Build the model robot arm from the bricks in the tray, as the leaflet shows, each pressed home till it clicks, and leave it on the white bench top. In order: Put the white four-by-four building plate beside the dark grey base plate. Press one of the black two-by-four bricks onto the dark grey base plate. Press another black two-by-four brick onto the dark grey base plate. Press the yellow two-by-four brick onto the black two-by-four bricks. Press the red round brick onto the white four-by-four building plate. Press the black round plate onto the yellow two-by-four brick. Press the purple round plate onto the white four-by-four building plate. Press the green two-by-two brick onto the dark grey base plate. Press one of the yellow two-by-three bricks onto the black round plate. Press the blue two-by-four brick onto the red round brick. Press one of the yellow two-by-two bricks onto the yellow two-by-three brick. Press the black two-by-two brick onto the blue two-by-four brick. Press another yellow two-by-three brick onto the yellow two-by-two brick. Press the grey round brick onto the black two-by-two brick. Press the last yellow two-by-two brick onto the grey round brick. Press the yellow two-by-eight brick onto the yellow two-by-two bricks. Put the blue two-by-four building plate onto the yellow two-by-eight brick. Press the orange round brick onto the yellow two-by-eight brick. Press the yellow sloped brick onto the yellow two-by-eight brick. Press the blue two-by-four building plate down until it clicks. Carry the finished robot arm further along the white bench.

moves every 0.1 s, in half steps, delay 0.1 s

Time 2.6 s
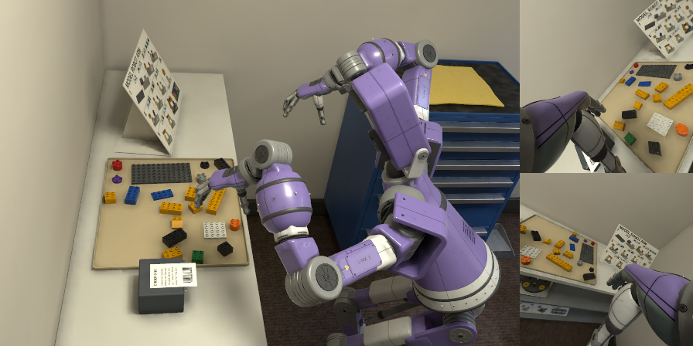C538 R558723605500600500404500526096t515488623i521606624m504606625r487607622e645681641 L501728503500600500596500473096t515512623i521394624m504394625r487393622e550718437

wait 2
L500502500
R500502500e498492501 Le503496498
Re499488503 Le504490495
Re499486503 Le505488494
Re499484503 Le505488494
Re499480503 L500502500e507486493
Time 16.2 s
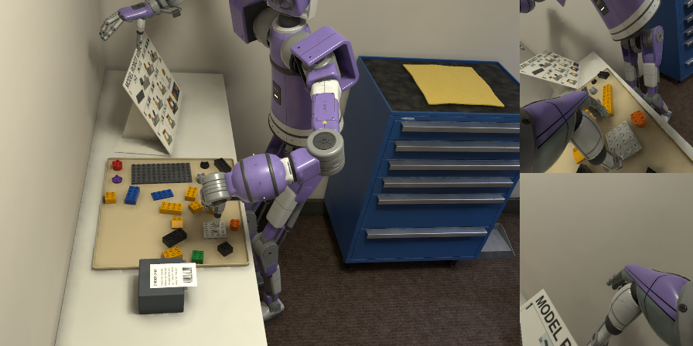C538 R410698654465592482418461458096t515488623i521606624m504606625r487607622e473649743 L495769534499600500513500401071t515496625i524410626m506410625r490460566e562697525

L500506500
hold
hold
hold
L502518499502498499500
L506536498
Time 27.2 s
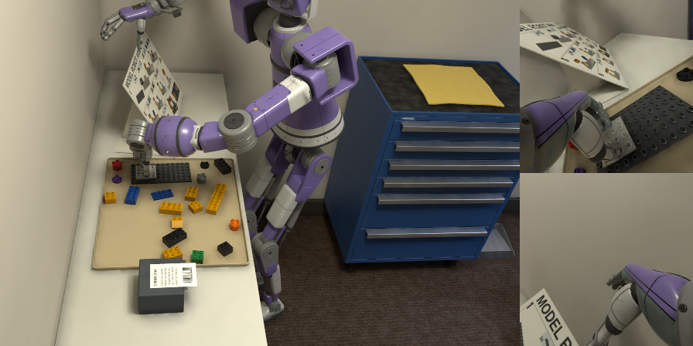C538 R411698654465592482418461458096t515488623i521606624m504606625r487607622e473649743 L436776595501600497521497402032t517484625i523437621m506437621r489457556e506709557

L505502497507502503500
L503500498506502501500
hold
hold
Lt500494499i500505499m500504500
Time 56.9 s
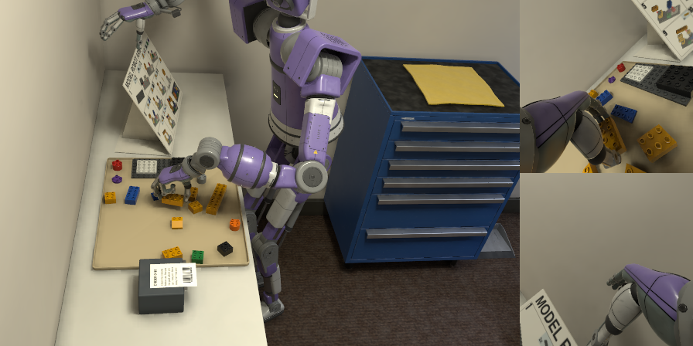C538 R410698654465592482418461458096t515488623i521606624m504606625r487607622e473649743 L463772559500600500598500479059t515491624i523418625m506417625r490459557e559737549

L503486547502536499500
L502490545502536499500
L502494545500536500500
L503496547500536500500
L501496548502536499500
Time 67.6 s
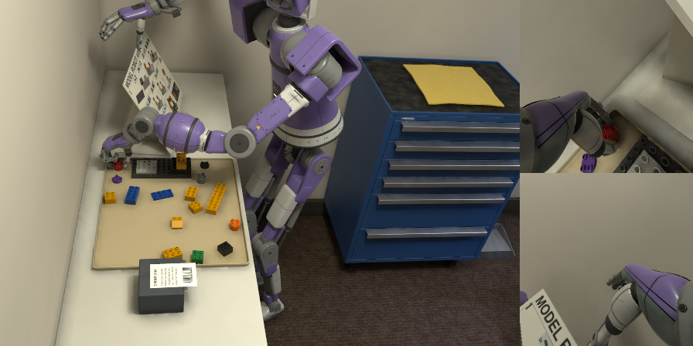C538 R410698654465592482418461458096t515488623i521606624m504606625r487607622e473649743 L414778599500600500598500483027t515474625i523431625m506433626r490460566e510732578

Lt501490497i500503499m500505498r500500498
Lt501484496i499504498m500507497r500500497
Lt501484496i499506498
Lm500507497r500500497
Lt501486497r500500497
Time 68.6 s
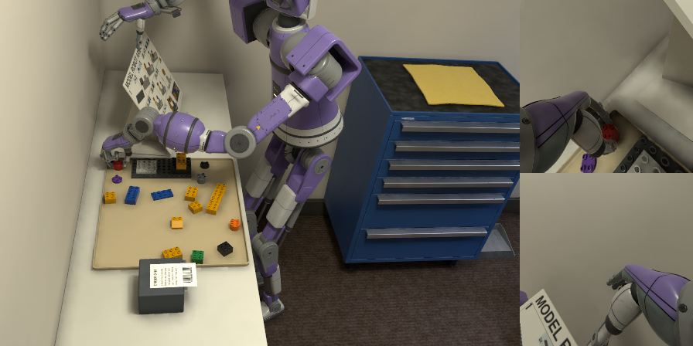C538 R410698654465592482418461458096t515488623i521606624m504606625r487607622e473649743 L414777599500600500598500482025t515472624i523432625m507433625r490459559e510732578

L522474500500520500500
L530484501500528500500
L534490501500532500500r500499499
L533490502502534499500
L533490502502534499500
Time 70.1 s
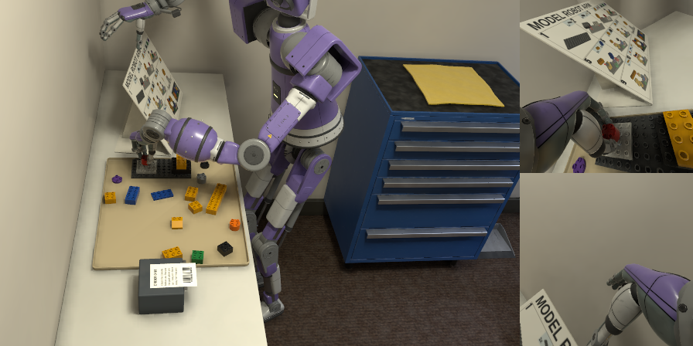C538 R410698654465592482418461458096t515488623i521606624m504606625r487607622e473649743 L436771600500600500561500421025t515472624i523432625m507433625r490458556e520733564

hold
L500500500
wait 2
L497506499
L497510499500498500500
L498508501
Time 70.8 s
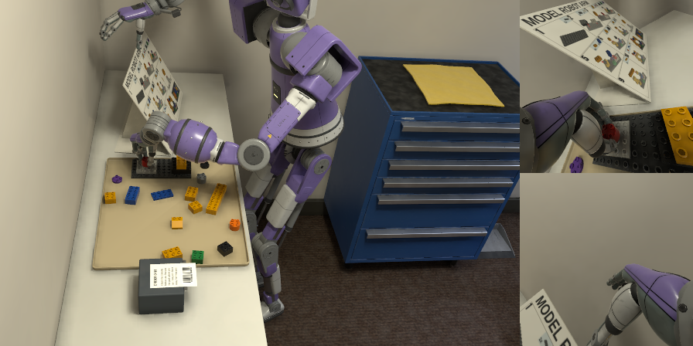C538 R410698654465592482418461458096t515488623i521606624m504606625r487607622e473649743 L436773600500600500561500420025t515472624i523432625m507433625r490458556e520733564

hold
L500504500
hold
hold
L500510500t502483495i499508498m499509497r500499500
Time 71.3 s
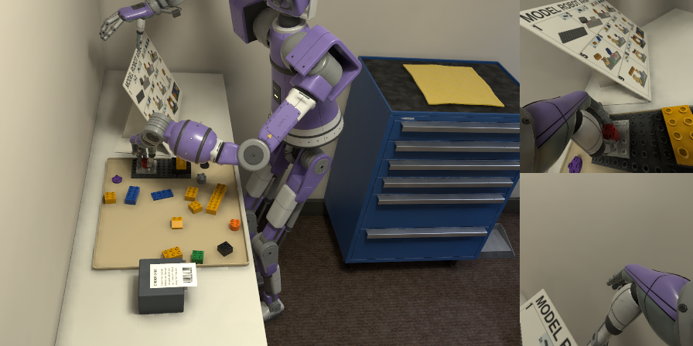C538 R410698654465592482418461458096t515488623i521606624m504606625r487607622e473649743 L436774600500600500561500421025t515472624i523432625m507433625r490458556e520733564

L500516500t503472490i499514496m499514495
L500520500t504466486i498516495m499516494
L500522500
L500518500r500500499
Lt504466486m500516494
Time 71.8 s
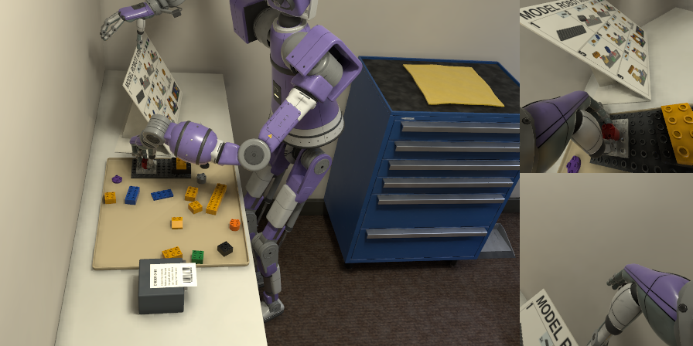C538 R411698654465592482418461458096t515488623i521606624m504606625r487607622e473649743 L436775600500600500561500421023t515472624i524433624m506435625r490457556e520733565

L500510500
L500502500
L500502500
hold
hold
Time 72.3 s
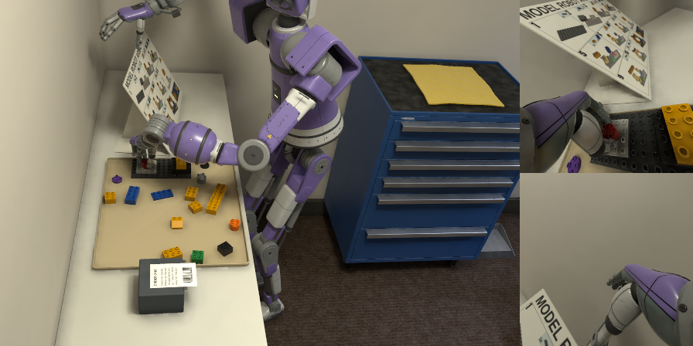C538 R410698654465592482418461458096t515488623i521606624m504606625r487607622e473649743 L436775600500600500561500421023t515472624i524433625m507435625r490457556e520734565

hold
L501502497
L501500494
L503500486
L503500479
L503500476
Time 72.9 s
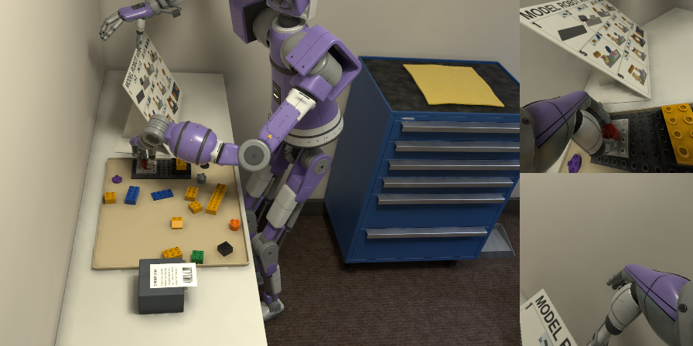C538 R410698654465592482418461458096t515488623i521606624m504606625r487607622e473649743 L436775598500600500561500421023t515472624i524433625m507434625r490457556e520733564

L503500479
L502500484
L500502490
Lm499517492
hold
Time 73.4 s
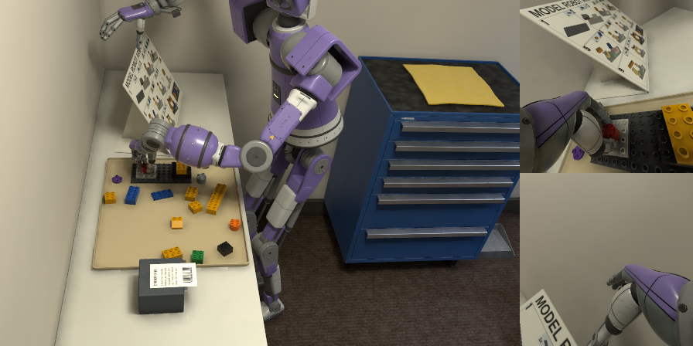C538 R410698654465592482418461458096t515488623i521606624m504606625r487607622e473649743 L437775593500600500561500421023t515472624i524433625m507434625r490457556e521733562

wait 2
Lt503474491i498512497m499513495
Lt501491498i499504499m500505498
L500500500t500501500i500499500m500499500
Lt500501500i500499500
Lt500502500i500498500m500498500
Lt500502500i500498500m500498500
Lt500507500i500494500m500494500r500501502
Li500494500m500493500r500501505
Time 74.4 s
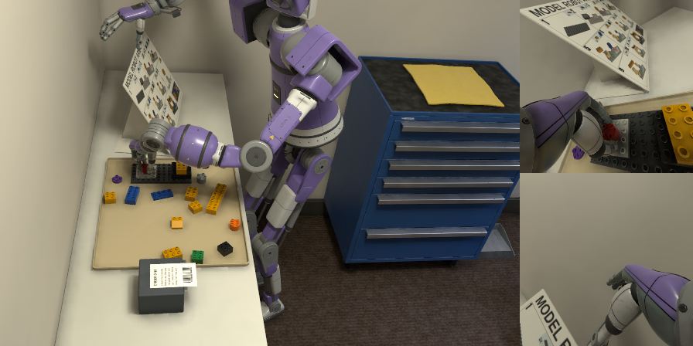C538 R410698654465592482418461458096t515488623i521606624m504606625r487607622e473649743 L437775593500600500561499421029t515475624i524430625m507432625r490457556e521733562

Lt500504500i500496500m500495500r500503506
Li500501500r500502507
Lr500501505
Lm500501500r500500504
L500498500
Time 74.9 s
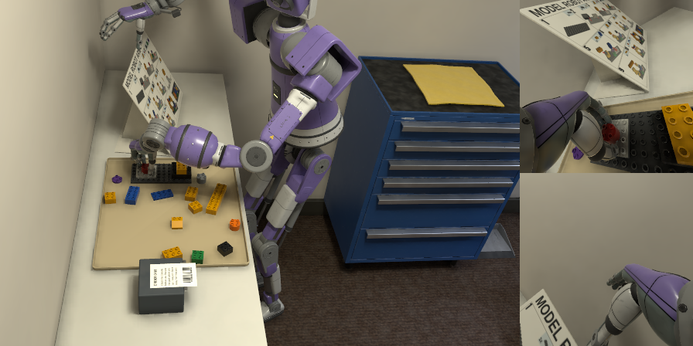C538 R410698654465592482418461458096t515488623i521606624m504606625r487607622e473649743 L437775593500600500561499421040t515480624i524426625m507425625r490460564e521733562

L500494500
L500488500
L502476499
L502468499
L500476500
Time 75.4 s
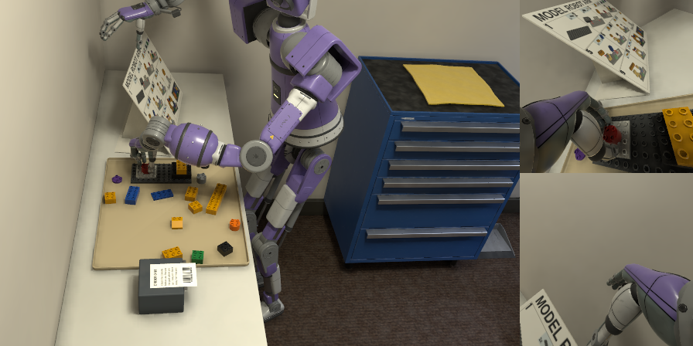C538 R410698654465592482418461458096t515488623i521606624m504606625r487607622e473649743 L437772593500600500561499421039t515480624i524426625m507426625r490460566e521732561

hold
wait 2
Lt500501500i500498501
Lt499507501i498490502m499510495
Lt500519502i496481502m498522480
Lt500525500i495473499m499528461
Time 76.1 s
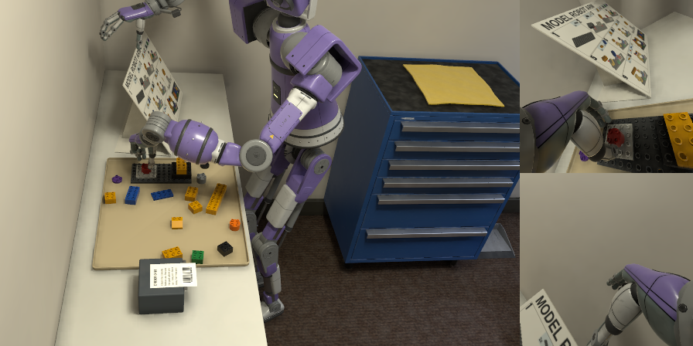C538 R410698654465592482418461458096t515488623i521606624m504606625r487607622e473649743 L437769593500600500561499421041t515482625i524423626m507428624r490460566e521731561

Lt500524497i494479497m501519456
Li495487496m501508471
Lt500508498m501502490
Lm500500496
hold
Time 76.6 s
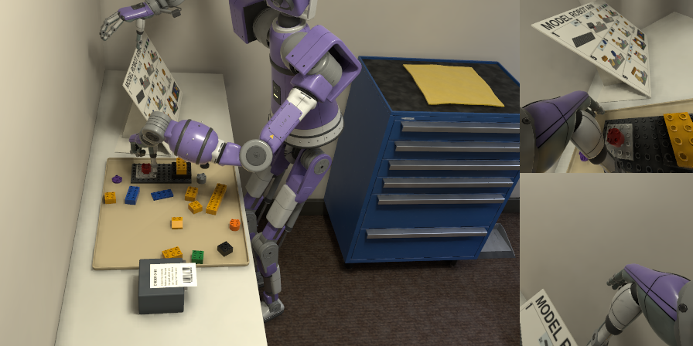C538 R410698654465592482418461458096t515488623i521606624m504606625r487607622e473649743 L437769593500600500561500421069t515511623i516397625m506457577r490460566e521731561

Lt500497501i499501500
L509500503500496500500t500490501i499506500
L524500508500488500500t500489501i499511500
L543500514500478500500t500489501i500509500
L560500520500470500500t500491497i500510491
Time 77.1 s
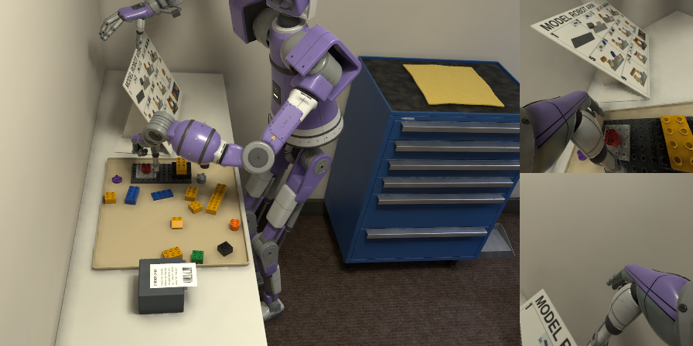C538 R410698654465592482418461458096t515488623i521606624m504606625r487607622e473649743 L439769594500600500564499423058t515504624i515405626m506456574r490460566e523733560

L566500523500468500500t500489491i501512484
L566500523500468500500t500488485i501511483
L567502524500468500500t501490485i502509490
L567504524500466500500t501490490i500503497
L568506526502466499500t500495495i500503499
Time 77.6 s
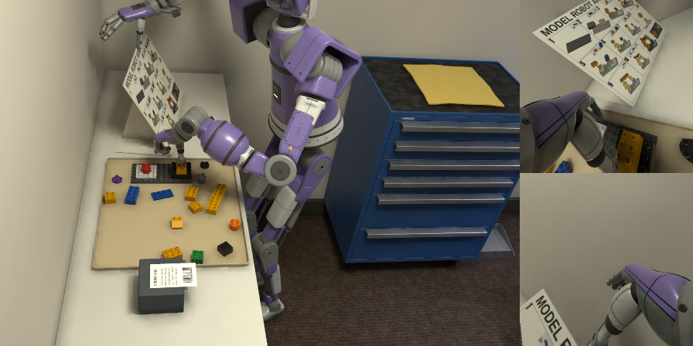C538 R410698654465592482418461458096t515488623i521606624m504606625r487607622e473649743 L457769600500600500584500446032t516486611i516423608m506456574r490460566e542741559

L567506524502468499500t500497498i500502499
L569506523499468498500i500501499
L567506524499466498500t500497499i500503499m500500499r500500499
L555508521500472500500t500498500i500501500m500501500r500500501
L543512517500478500500i500503500r499500500
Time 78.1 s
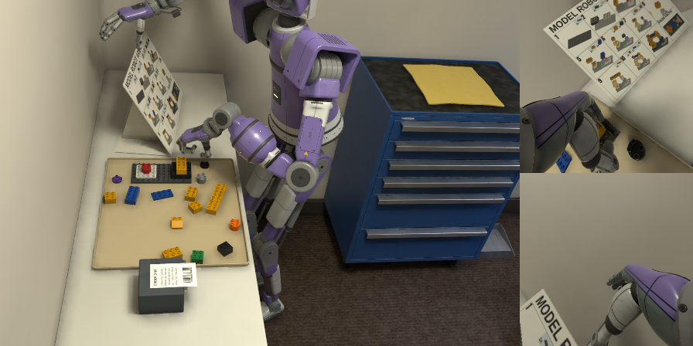C538 R410698654465592482418461458096t515488623i521606624m504606625r487607622e473649743 L476770607500600500597500476024t516481606i516426607m506456574r490460566e559748565

L528514510499486498500t501496499i501505499m500500497r500500498
L516514506500494500500t500501500i500501500m500499500r501500500
L507512503500498500500t501501500i500498500m500500501r500500501
L503508501t500502501i499496501m500500502
hold
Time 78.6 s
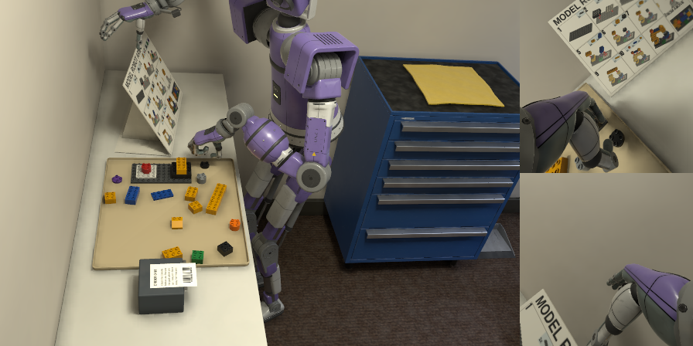C538 R410698654465592482418461458096t515488623i521606624m504606625r487607622e473649743 L483774610500600500599500488021t516479606i517429607m506456573r490460565e567750569

hold
L500504500t500501500
L500528500t500502500i500498500
L501552502
L503546501
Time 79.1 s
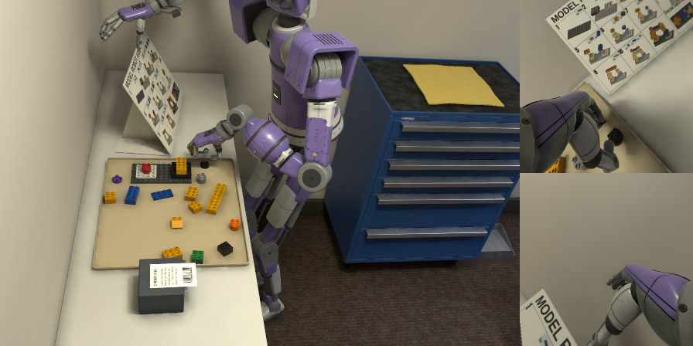C538 R410698654465592482418461458096t515488623i521606624m504606625r487607622e473649743 L483777610500600500599500488024t517480607i516426607m506456574r490460566e568750569

L500528500
L500512500
L500506500
L500502500
hold
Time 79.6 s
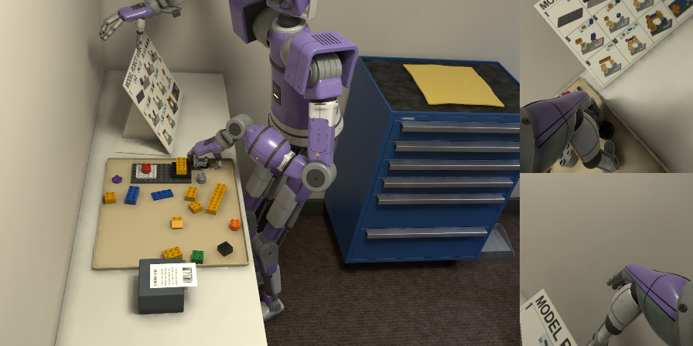C538 R410698654465592482418461458096t515488623i521606624m504606625r487607622e473649743 L483784610500600500599500488025t517481607i516425607m506456574r490460566e571750570

hold
Lt500495500i500505500
hold
hold
Li500505500
Li500505500
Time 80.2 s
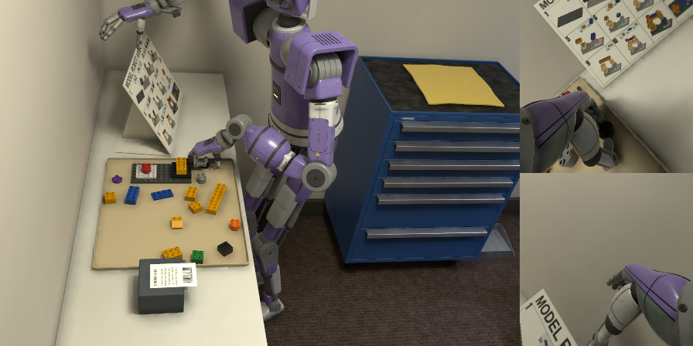C538 R410698654465592482418461458096t515488623i521606624m504606625r487607622e473649743 L483784610500600500599500488018t517477607i517430608m506456574r490460566e571750570

Lt501498500i501505500
Lt500501500i500501500
Lt500499499i500502499m500500499r500500498
Lt500497498i500503498m500500497r500500497
Lt501495499i501504499
Lt500496499m500500497r500500497
Lm500500497r500500497
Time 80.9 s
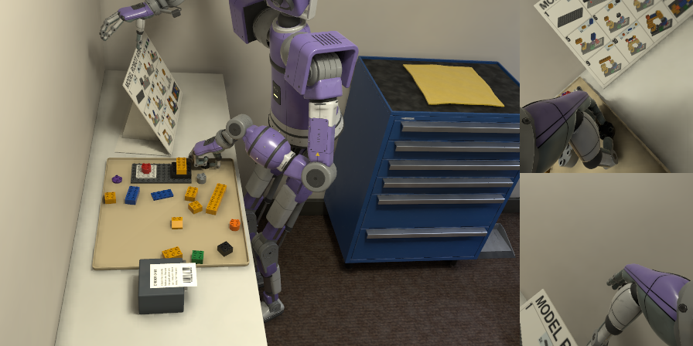C538 R410698654465592482418461458096t515488623i521606624m504606625r487607622e473649743 L483784610500600500599500488015t517475606i517433607m506456572r490460564e571750570

Lm500500497
Lm500500497r500499497
hold
L500498500m500500497r500499497
L500494500
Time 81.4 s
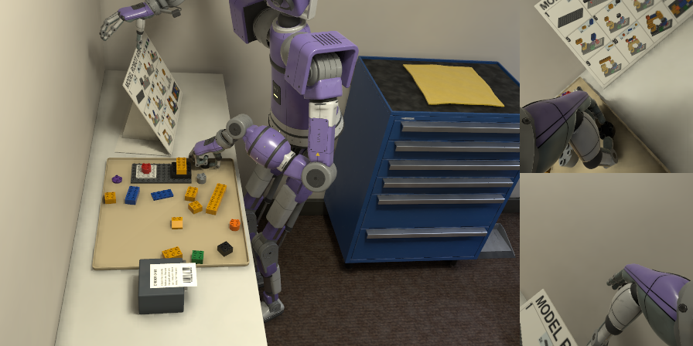C538 R410698654465592482418461458096t515488623i521606624m504606625r487607622e473649743 L483784610500600500599500488015t517475607i518433608m506456568r490459559e571750570

L500486500
L500476500i500505498m500499499r500499499
L495472496
L487474492
L474466484
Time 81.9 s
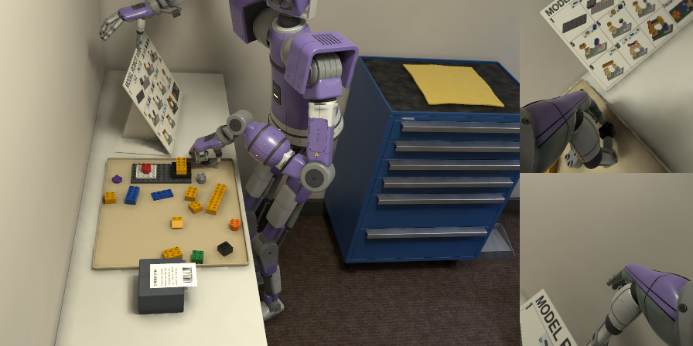C538 R410698654465592482418461458096t515488623i521606624m504606625r487607622e473649743 L483779610500600500599500488015t517474607i517433608m506456565r490458557e570750570

L459454472
L448454466500502500500
L441466460
L445480462
L459494472
